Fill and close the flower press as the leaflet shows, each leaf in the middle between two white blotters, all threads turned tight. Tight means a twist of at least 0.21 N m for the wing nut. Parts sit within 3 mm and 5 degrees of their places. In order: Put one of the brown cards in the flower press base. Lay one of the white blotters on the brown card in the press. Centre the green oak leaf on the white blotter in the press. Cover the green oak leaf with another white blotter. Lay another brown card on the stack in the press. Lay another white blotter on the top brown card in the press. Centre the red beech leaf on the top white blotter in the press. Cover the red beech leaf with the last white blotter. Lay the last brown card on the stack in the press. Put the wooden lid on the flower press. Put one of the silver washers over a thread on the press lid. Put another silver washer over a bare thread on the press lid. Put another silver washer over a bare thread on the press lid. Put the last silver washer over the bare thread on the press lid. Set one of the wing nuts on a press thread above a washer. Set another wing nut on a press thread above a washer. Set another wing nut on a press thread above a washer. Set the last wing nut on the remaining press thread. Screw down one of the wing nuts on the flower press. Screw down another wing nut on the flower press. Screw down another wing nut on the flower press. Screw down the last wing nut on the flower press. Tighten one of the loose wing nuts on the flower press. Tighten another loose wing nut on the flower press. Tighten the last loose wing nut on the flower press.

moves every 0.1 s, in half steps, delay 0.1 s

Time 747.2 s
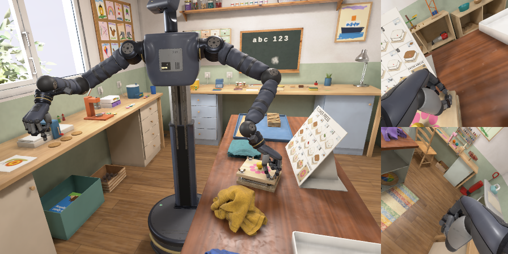C521 R351586470499600500489500401000t521544580i517548625m506543574r490540566l478539560e349554573 L581642472495597478402500521003t515466624i516440626m507456574r490460566l479461559e596550541

L500502498508540497500t500497499i501504499r500500499
L500502496508542497500t500493498i501509498m500500497r500500497l500500498
L500502498506542497500i501508498
L498502498506542497500t499494498i501507498m500500497r500500497l501500497
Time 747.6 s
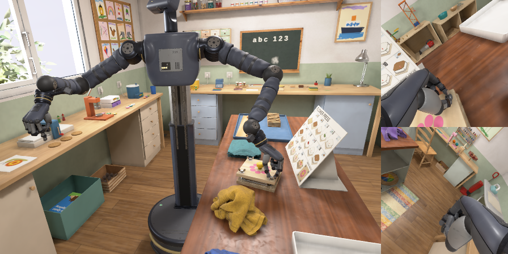C521 R351586470499600500489500401000t521544580i517548625m506543574r490540566l478539560e349554573 L581642472492599486412500548002t516465624i516441626m507456573r490460565l479461558e599547543

L498502498509540495500t499495498i501505498m500500497r500500497
L498502498509538495500t499497499i501504499m500500497l500499498
L498502498504524496500r500499498
hold
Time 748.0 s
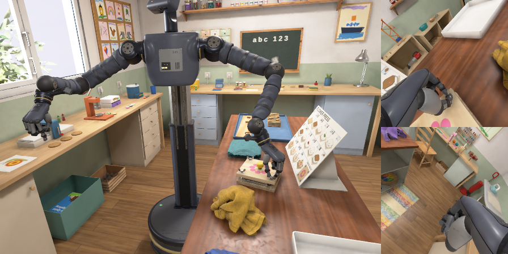C521 R351586470499600500489500401000t521544580i517548625m506543574r490540566l478539560e349554573 L581642472493600494429500571002t516465624i516440626m507456569r490460561l479460555e601544545

hold
L498502498502520496500i501505498e504486498
L498502498507540493500t498496499m500500499
L498502498507546491500
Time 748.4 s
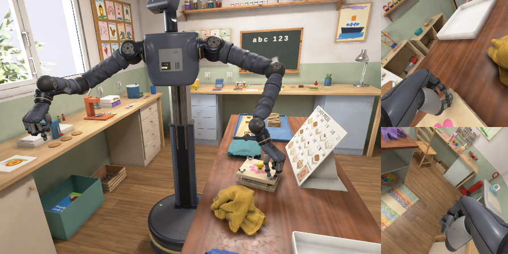C521 R351586470499600500489500401000t521544580i517548625m506543574r490540566l478539560e349554573 L581642472495600495437500578002t516465624i516441625m507456569r490459561l479460555e602543545

L496502498507544489500t498494498i501507498l500500499
L498502498503528492500t498492498i501509498m500500498r499499498l500499498
L498502500500510498500i502510497m500500497
Lr500499497l500499498
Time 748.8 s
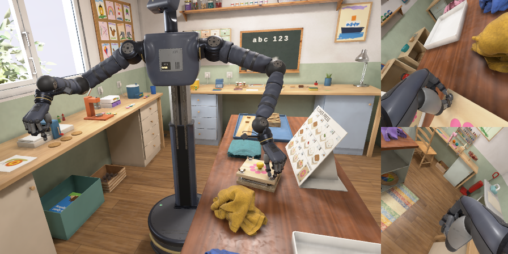C521 R351586470499600500489500401000t521544580i517548625m506543574r490540566l478539560e349554573 L581642472501600500458501591002t516465624i516441626m507456567r490459559l478459554e602541545

Lt498494498i501507498m500499498
L498502500500504500500t498496499i501504499r500499499
L498502500502520496500t498497499m500500501r500500501l501501501
L498504498505536490500i501503499m500501503r500501502l501501502
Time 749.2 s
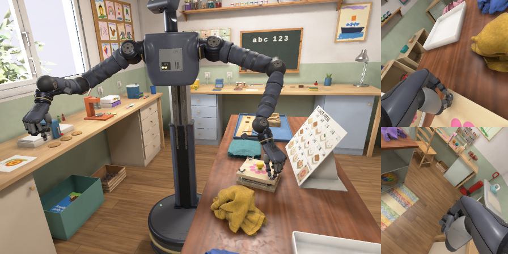C521 R351586470499600500489500401000t521544580i517548625m506543574r490540566l478539560e349554573 L581642472501600500461500592003t516465625i516441626m507455564r490458557l478459552e603540546

L496504498503546488500t498498499m499501504r500501503l501501503
L496502500501544488500t498498499i500502499m499501504r500501503
L496504500501528492500t498496499i500504499l500501502
Lt498494498i501507498m500500501l500500501
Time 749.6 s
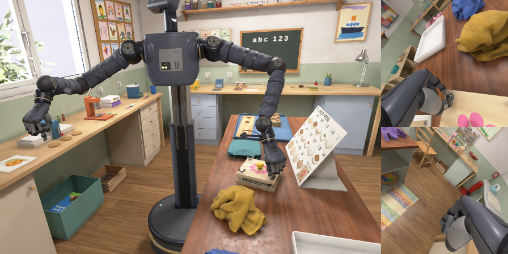C521 R351586470499600500489500401000t521544580i517548625m506543574r490540566l478539560e349554573 L581642472510600500490500600003t518466624i516440626m506457569r490459561l479460555e603539546

L498502500t498492498i502508498m500499498r500499499l500500499
Li501508498r500499498l500499498
L498504500500504500500m500500497r500499498
L496504500500520496500m500500498r500499498l500499498
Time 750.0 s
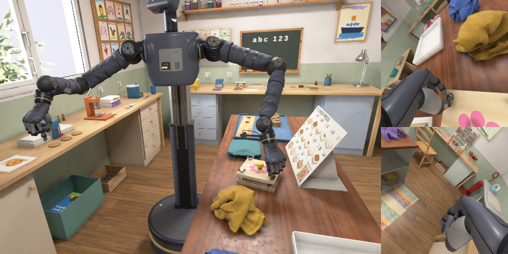C521 R351586470499600500489500401000t521544580i517548625m506543574r490540566l478539560e349554573 L581642472510599500493500600003t518466625i516441626m506456568r490459560l478460554e603539546

L496504500501536492500i501507498m500500498
L496504500499546490500t497494498i501506498m500500499
L498504500499544490500t497495499i501505499m500500501r500500501l501500501
L498504502499528494500i501504499m500500502r500501502l501501502
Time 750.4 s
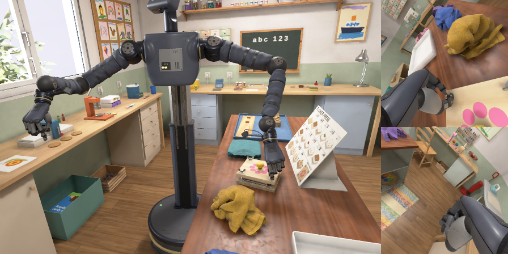C521 R351586470499600500489500401000t521544580i517548625m506543574r490540566l478539560e349554573 L581642472516599496519500598003t519466625i516441626m506456566r490458559l478459553e604537546

Lt496495499m500500502
L498504500t496496499i501504499m500500502r500501502l500501502
Lt496497499i501503499m500500503
L498504500500504500500r500500502l500500502
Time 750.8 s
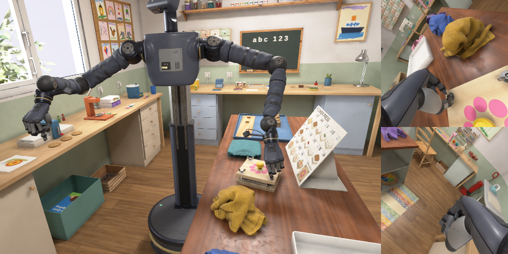C521 R351586470499600500489500401000t521544580i517548625m506543574r490540566l478539560e349554573 L581642472518598495527500596003t519466625i516440626m506456568r490459561l479460555e604537546

L498504500500520498500t496497499m500500502
L498504500499538494500m500501502r500500502
L498504502497546492500t496496499i501504499
L498504502497544494500t495495499i501505499m500501500
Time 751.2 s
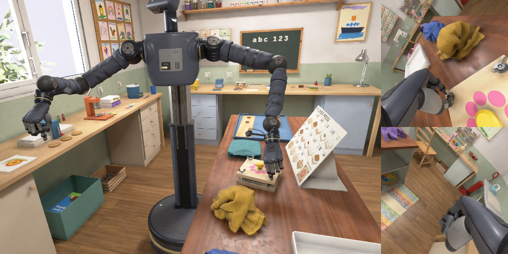C521 R351586470499600500489500401000t521544580i517548625m506543574r490540566l478539560e349554573 L581642472519598491544500590003t520467625i516440626m506457571r490459563l479460557e604536546

L498504502498528498500m500500499r500500499l500500499
Lm500499498
L498504500500504500500
Li501504499
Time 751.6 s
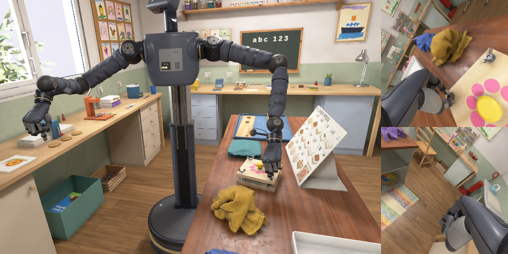C521 R351586470499600500489500401000t521544580i517548625m506543574r490540566l478539560e349554573 L581642472519597486558500581003t521467625i516440626m506456570r491459563l478460556e604535545

Lt495496499m500500501l501500501
L498506500500502500500i500503499r499500501
L498506502498518498500t494497499m500500502
L500506502496534496500l500501501
L500506500496544496500r500500501
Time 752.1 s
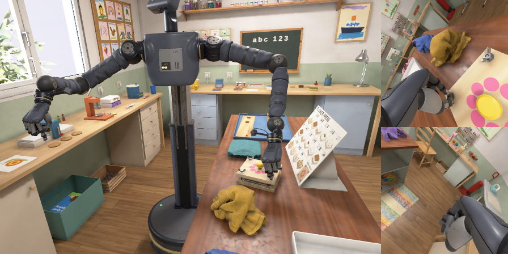C521 R351586470499600500489500401000t521544580i517548625m506543574r490540566l478539560e349554573 L581642472519597484563500578004t521467625i515440626m506456571r490459563l479460557e604534545

L500504500498542498500m500500501
L502504500500528500500e498500496
Lt493496499i501505499
hold
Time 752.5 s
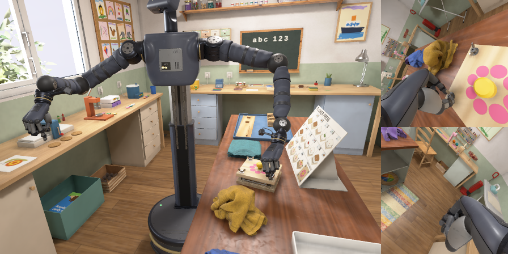C521 R351587470499600500489500401000t521544580i517548625m506543574r490540566l478539560e349554573 L581642471515596478581500559004t522467625i515439626m506456572r490459564l479461558e603534542

Lm500500499r500500499
L500506500500502498500
L500506500498514498500i501505499
L502504500498526500500
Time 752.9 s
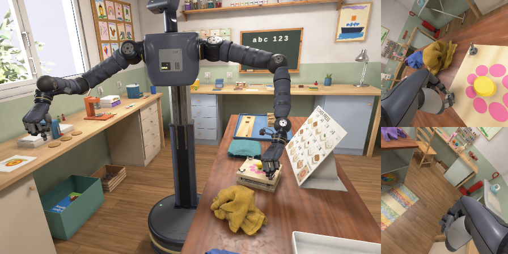C521 R351586470499600500489500401000t521544580i517548625m506543574r490540566l478539560e349554573 L581642472515596478582500558004t522467625i515439626m506456572r490459564l479461558e603534542

L502504500500532500500m500500501r500500501
L502506498500532500500i501505499
L502506498500520500500t492497499
L502504498500508500500l500500501
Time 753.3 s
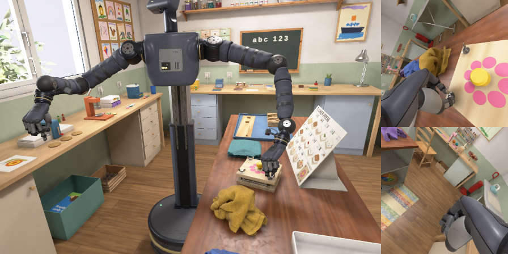C521 R351586470499600500489500401000t521544580i517548625m506543574r490540566l478539560e349554573 L581642471511596475591500540005t523466625i515438627m507456572r490459564l479461558e602535541

hold
hold
L502504498500520500500
L502504498500534500500m500500501r500500501
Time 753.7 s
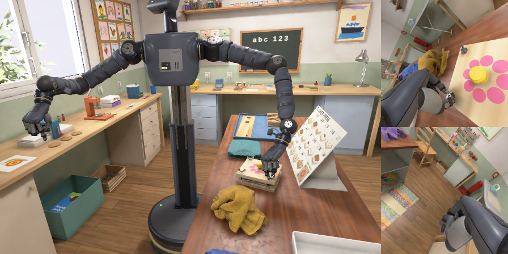C521 R350587470499600500489500401000t521544580i517548625m506543574r490540566l478539560e349554573 L581642471510596475593500538005t524466625i515438627m507456572r490459564l478461559e602535540

L502506496500526500500
L502504498500512500500
L502504498
hold
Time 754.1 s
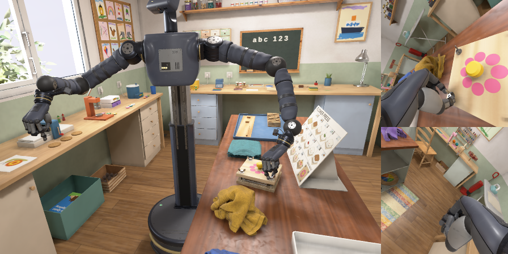C521 R350587470499600500489500401000t521544580i517548625m506543574r490540566l478539560e349554573 L581642471505596474597501522005t525466625i515437627m507456573r490459565l478461559e600537538

L502504498500504498500
L502504496500516498500
L500506496502526500500
L500504496502520500500
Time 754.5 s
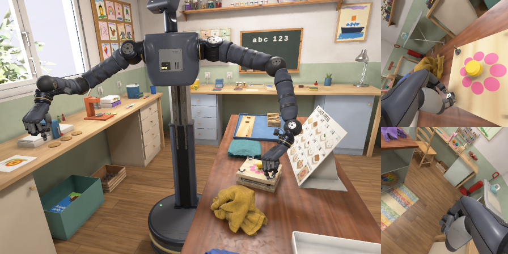C521 R350586470499600500489500401000t521544580i517548625m506543574r490540566l478539560e349554573 L581642471505596474598500518005t525466624i515437627m507456573r490459565l478461559e599537537

L502504498500510500500
hold
hold
L500506496500516500500
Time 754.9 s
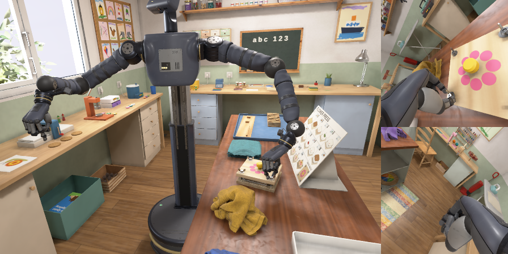C521 R350587470499600500489500401000t521544580i517548625m506543574r490540566l478539560e349554573 L581642471502597475600500509005t526466624i515437627m507456573r490459565l478461559e598538535

L500506496502528500500
L500504496502522500500
hold
hold
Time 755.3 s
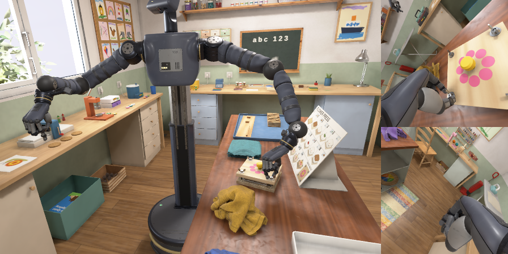C521 R350586470499600500489500401000t521544580i517548625m506543574r490540566l478539560e349554573 L580642471499597476600500497005t527466624i515436627m507456573r490459565l478461559e596540532

hold
L500506498498490500500
L500506500498478500500
L500504500498464500500
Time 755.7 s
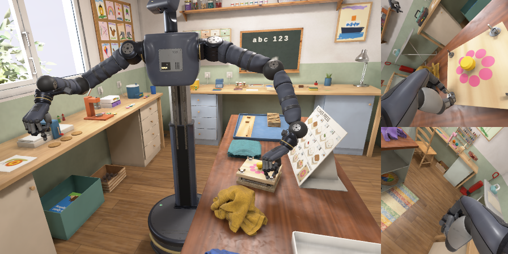C521 R350586470499600500489500401000t521544580i517548625m506543574r490540566l478539560e349554573 L580642471500597475600500500005t526466624i515437627m507456573r490459565l478461559e596539533

L500504502496456500500t493499500i501506498
L500504502496452500500t493500500i501504499
L500504502496450500500t492502500i500500499m500500501
L500504500498450500500t494503499i500498499r500500501l501500501
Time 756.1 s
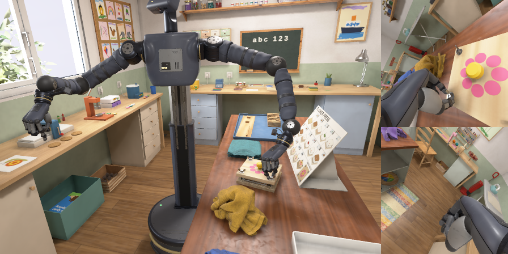C521 R350586470499600500489500401000t521544580i517548625m506543574r490540566l478539560e349554573 L580642472508596475595500530005t521467625i515439626m507456573r490459565l478461559e601536539

L500502500500452502500t495503499i500497499
L498502498502456502500t496503500
L498502500502462500500t497502500
L498502502500470500500t499500500
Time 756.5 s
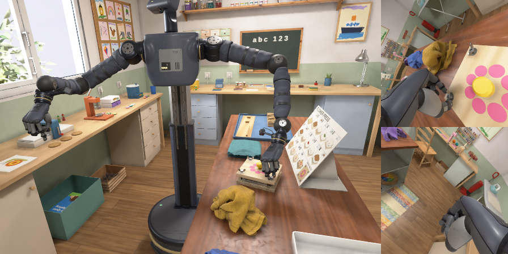C521 R351586470499600500489500401000t521544580i517548625m506543574r490540566l478539560e349554573 L581642472516597479579500561009t515470624i516437625m507456574r490459566l479461560e604535543

L500502502500480500500t501499500
L500502502500490500500
L500498498t501500500
L500484500
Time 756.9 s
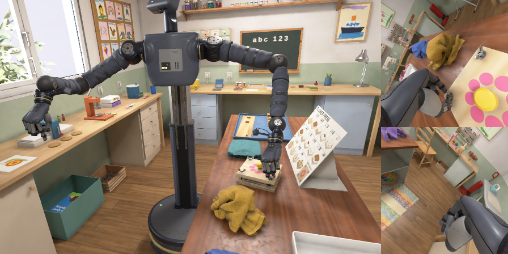C521 R351586470499600500489500401000t521544580i517548625m506543574r490540566l478539560e349554573 L580642472519597483568500573009t515470624i515436625m507456574r490459566l479461560e604534544

L498466500t500496500i500503500
L491452505500502500500t500496499
L479452514502506502500t501487496i501511496m500500497r500500498l500500498
L451470529504512504500t500498500i500501500m500501500r500501500l500499500
